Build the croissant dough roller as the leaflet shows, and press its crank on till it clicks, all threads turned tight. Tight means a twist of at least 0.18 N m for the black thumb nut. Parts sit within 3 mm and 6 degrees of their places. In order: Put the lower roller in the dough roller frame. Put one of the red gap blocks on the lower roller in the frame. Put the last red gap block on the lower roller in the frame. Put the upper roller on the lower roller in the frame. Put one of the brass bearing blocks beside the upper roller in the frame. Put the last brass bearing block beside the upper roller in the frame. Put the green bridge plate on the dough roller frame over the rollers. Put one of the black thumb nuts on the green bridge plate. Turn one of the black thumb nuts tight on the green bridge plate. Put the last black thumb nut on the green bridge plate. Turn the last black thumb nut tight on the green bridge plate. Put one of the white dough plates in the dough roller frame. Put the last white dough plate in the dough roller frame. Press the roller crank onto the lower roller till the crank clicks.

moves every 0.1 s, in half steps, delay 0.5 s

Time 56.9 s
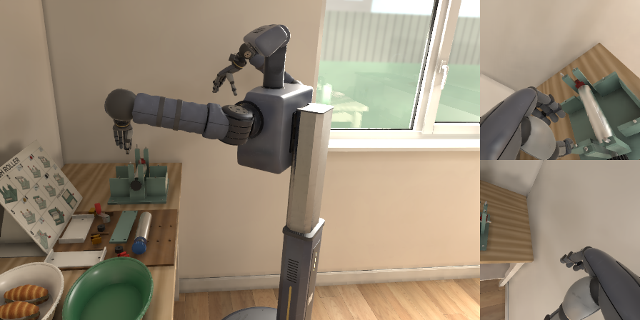C520 R484578699500600500414500551096t515488623i521606624m504606625r487607622l472604602e569574707 L388626610497600502526503403035t514478625i521428626m504428625r487428622l473425610e417558509

L514530399498490498500
L517532397498490500500
L519532396500488500500
L522530398500488498500
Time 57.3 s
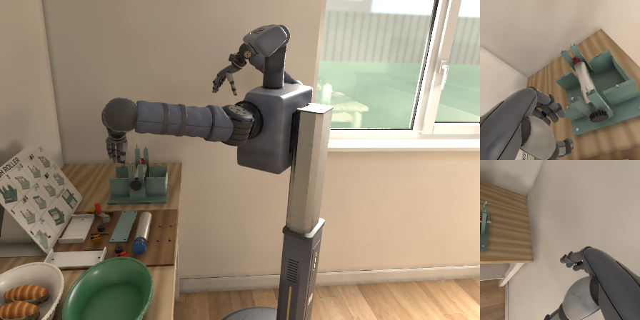C520 R484578699500600500414500551096t515488623i521606624m504606625r487607622l472604602e569574707 L389632587497600502535503406035t514478625i521428626m504428625r487428622l473425610e424563489

L524530399498488498500
L526530399498488498500
L528530400498488500500
L530530402498488500500
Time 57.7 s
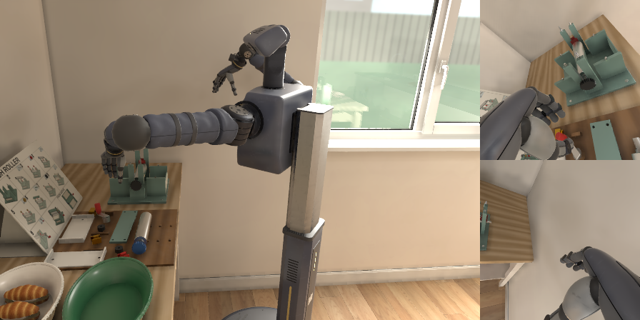C520 R484578699500600500414500551096t515488623i521606624m504606625r487607622l472604602e569574707 L393639565498600501543502410035t514478625i521428626m504428625r487428622l473425610e438570470

L532530403498488498500
L534530401500488498500
L536530401500488500500e600522475
L538530404498488500500e596520482
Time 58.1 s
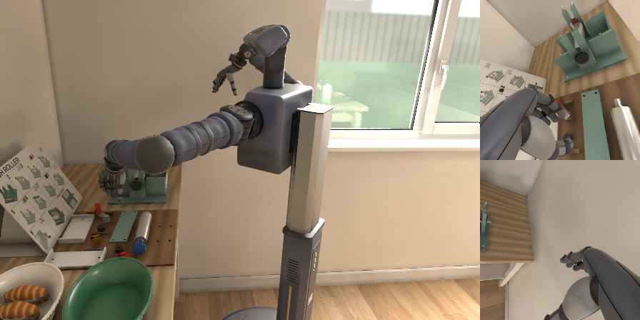C520 R484578699500600500414500551096t515488623i521606624m504606625r487607622l472604602e569574707 L398646542499600501551502414035t514478625i521428626m504428625r487428622l473425610e457578456

L535528416498490498500e580512489
L529524433498492498500e563504493
L518516457e537504498
L508506481500498500500
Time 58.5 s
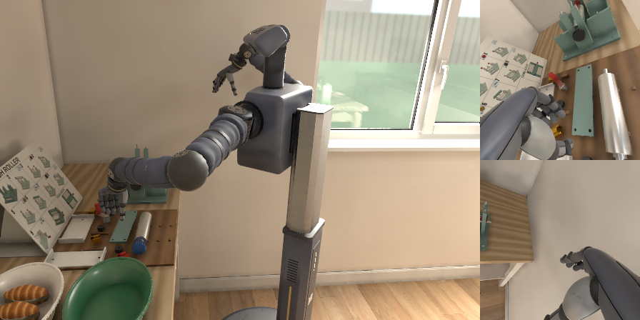C520 R484578699500600500414500551096t515488623i521606624m504606625r487607622l472604602e569574707 L405652520499600501559501419035t514478625i521428626m504428625r487428622l473425610e478583449

hold
hold
hold
L498520502
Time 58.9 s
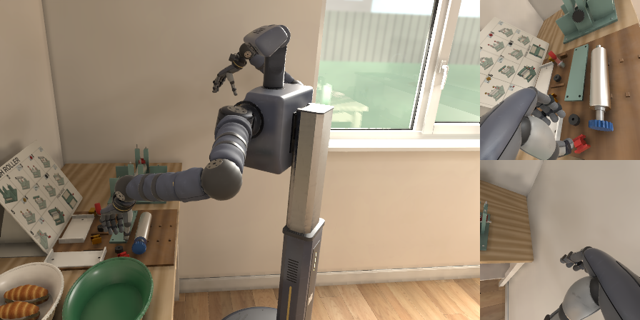C520 R484578699500600500414500551096t515488623i521606624m504606625r487607622l472604602e569574707 L413658503500600500564500423035t514478625i521428626m504428625r487428622l473425610e492585447

L496542501500502500500
L496550501
L496550499t501494500i500505500m500504500r500504500l499503500
L498544500i500506500m500505500r500505500e481510504
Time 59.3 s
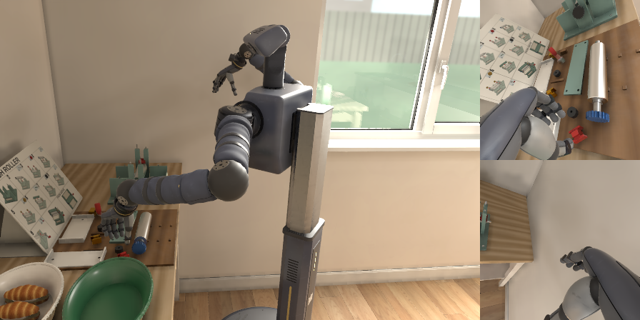C520 R484578699500600500414500551096t515488623i521606624m504606625r487607622l472604602e569574707 L413658502500600500565500424035t514478625i521428626m504428625r487428622l473425610e493585447

L502534500t500494500i500506500m500505500r500505500l500504500e487510503
L502518500t500495500i500507500m500505500r500505500l500505500e489502502
Lt500495500i500506500m500505500r500505500l500505500e500502500
Lt500500499i500501500m500505500r500505500l500505500
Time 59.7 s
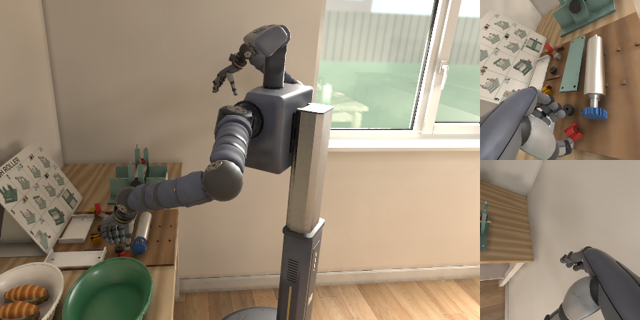C520 R484578699500600500414500551096t515488623i521606624m504606625r487607622l472604602e569574707 L412667503500600500564500423035t515478625i521429626m504428625r487428622l473425610e488585448

Lt500497499i500504499m500501500r500507500l500508500
Lt501488497i500508498m500502499l500508500
Lt502479494i500512496m500503498
L500496500t502474491i500514495m501506497
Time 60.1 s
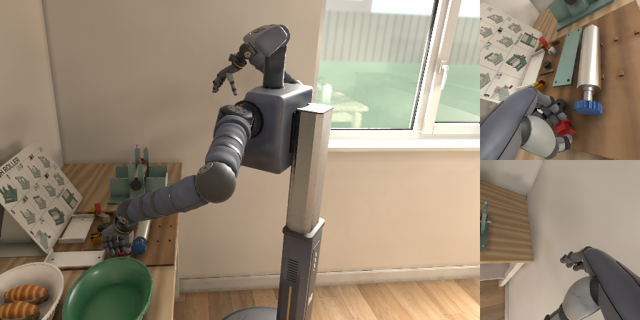C520 R484578699500600500414500551096t515488623i521606624m504606625r487607622l472604602e569574707 L412673503500600500564500423021t515472625i521436626m504435626r487435622l472431610e486587448

L500480500i499514495
L499462504t503477492i499515495r500501500
L496442526500504500500m500508497
L493432552500508500500e485492501
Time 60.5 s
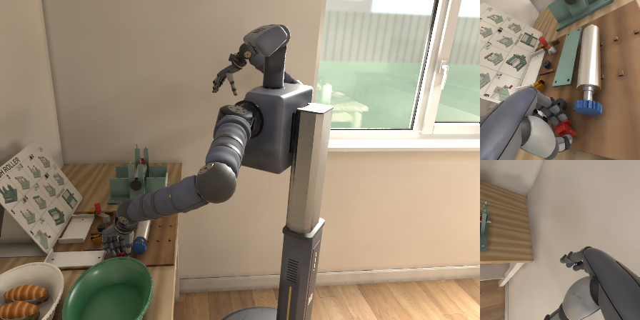C520 R484578699500600500414500551096t515488623i521606624m504606625r487607622l472604602e569574707 L412673502500600500564500423019t515471625i521437626m504436626r487442622l472440610e486587448

L489440575498512500500e460490504
L486454589500514500500e436492510
L485462597500516498500e423490514
L487464597500516500500
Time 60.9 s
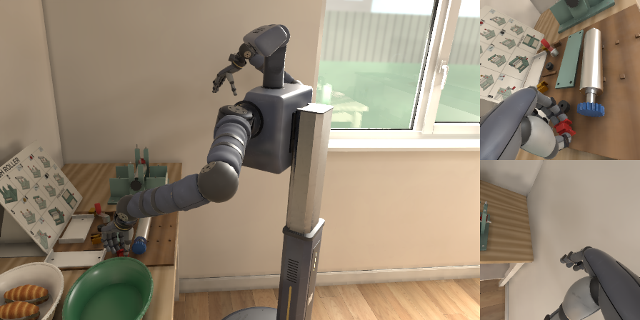C520 R484578699500600500414500551096t515488623i521606624m504606625r487607622l472604602e569574707 L412667503500600500564500423018t515469624i521437626m504436625r487443622l472441610e488585447

L487462597500514500500
L487462597500514500500
L487462597502516500500
L487464597502516500500
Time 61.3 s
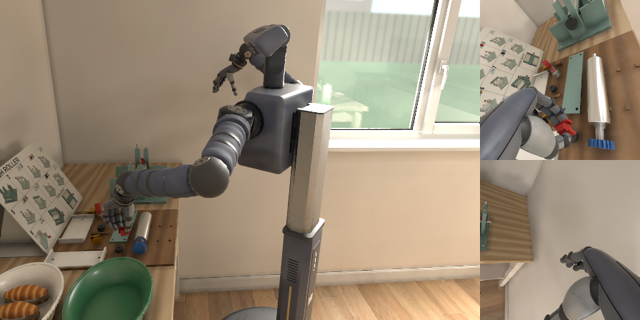C520 R484578699500600500414500551096t515488623i521606624m504606625r487607622l472604602e569574707 L410655520500600500556500417018t515470624i522437626m504436625r487443622l472441610e476583449

L487462597500514500500
L487462597500514500500
L487462597502516500500
L487464597502516500500
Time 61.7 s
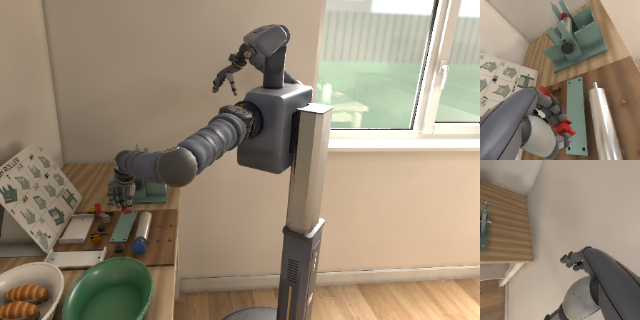C520 R484578699500600500414500551096t515488623i521606624m504606625r487607622l472604602e569574707 L407647542500600499546499411018t515470624i522437626m504436625r487443622l472441610e456577457

L487464597502514500500
L487464597500514500500
L487462597500516502500t504477492
L487462595502516502500
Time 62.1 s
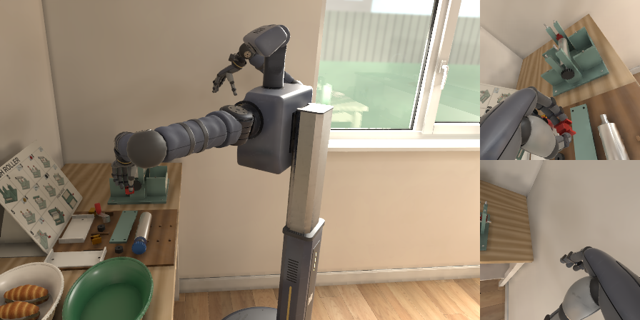C520 R484578699500600500414500551096t515488623i521606624m504606625r487607622l472604602e569574707 L404639563500600499536499407018t515470624i522437626m504436625r487443622l472441610e437571470

L487466595502514500500
L487472594500514500500e466484589
L490496574500512500500e475492574
L493516550502508500500e485504550
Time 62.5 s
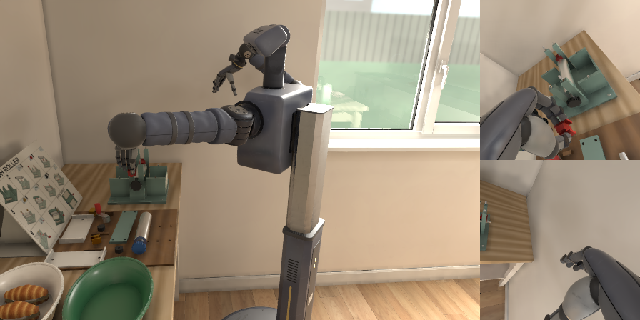C520 R484578699500600500414500551096t515488623i521606624m504606625r487607622l472604602e569574707 L401631585500600500525500403018t515470624i522437626m504436625r487443622l472441610e424565488

L497518522
hold
hold
hold
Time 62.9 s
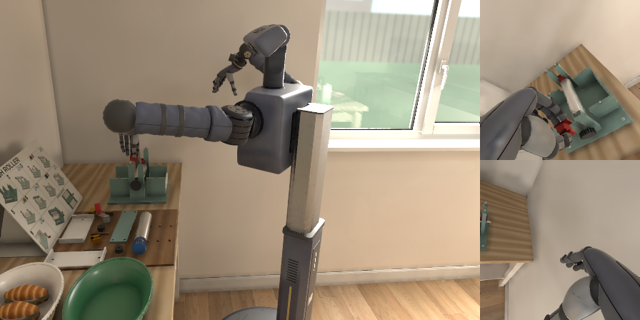C520 R484578699500600500414500551096t515488623i521606624m504606625r487607622l472604602e569574707 L398624605500600500513500401018t516470624i522437626m504436625r487443622l472441610e417562507

hold
hold
L498514498503500503500
L499528496507500504500
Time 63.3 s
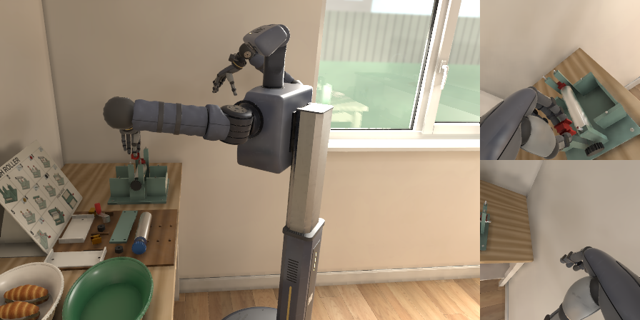C520 R484578699500600500414500551096t515488623i521606624m504606625r487607622l472604602e569574707 L398627610500600500511500401018t516470624i522437626m504436625r487443622l472441610e416563510

L499536496
L498536498
L500540500
L500544500
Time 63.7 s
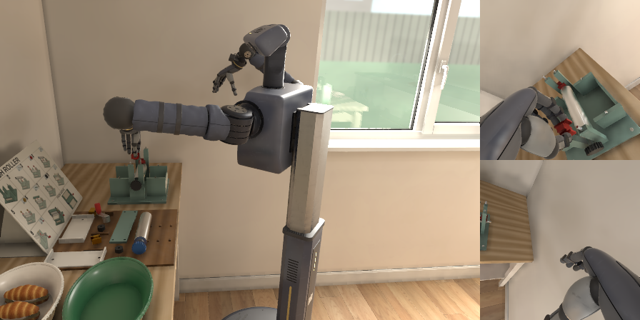C520 R484578699500600500414500551096t515488623i521606624m504606625r487607622l472604602e569574707 L398627610500600501511501401018t516470624i522437626m504436625r487443622l472441610e416563509

L500548500e498512510
Re500502502 L500550498t503478492i499516494r501503499e495514511
L500550498r501506498
L500546498t502483495i499512496m500505498r501504498
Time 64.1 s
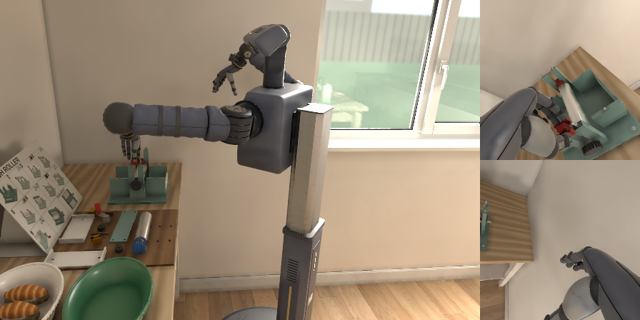C520 R484578699500600500414500551096t515488623i521606624m504606625r487607622l472604602e569574707 L397635609498600504511504401018t516470624i522437626m504436625r487443622l472441610e416568509

L500536498t501494498i499504499m500501499r500501500
L498518498t500501500i500499500m500499500r499498500l500499500
Lt500502500i500498500m500498500r499497500l500497500
Lt500502500i500497500m500496500r500496500l500496500
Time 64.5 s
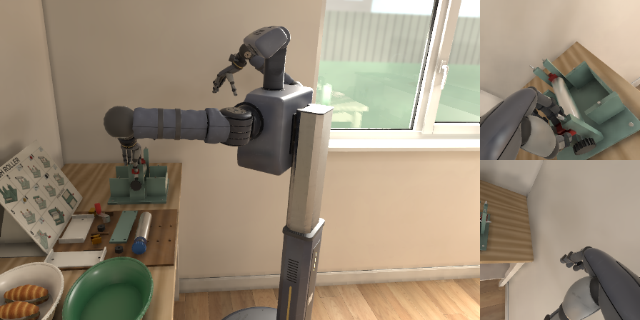C520 R484578699500600500414500551096t515488623i521606624m504606625r487607622l472604602e569574707 L397645610498600504511504401018t516470624i522437626m504436625r487442622l472441610e415571511

Lt500503500i500496500m500495500r500495500l500495500
Lt500505500i500493500m500495500r500489500l500491500
Li500495499r500491500l500491500
Lt499502500l500492500
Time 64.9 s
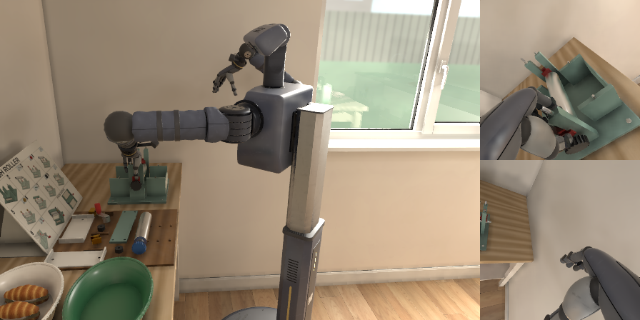C520 R484578699500600500414500551096t515488623i521606624m504606625r487607622l472604602e569574707 L397652610498600503511504401021t516472624i521436626m504435625r487441622l473441610e415574512

L500496500
L500476500i500501500
L500452500t500504500i500497500m500496500r501496499l500496500
L503428497500498500500t500512500i500489500m500488500r501488499l500489500
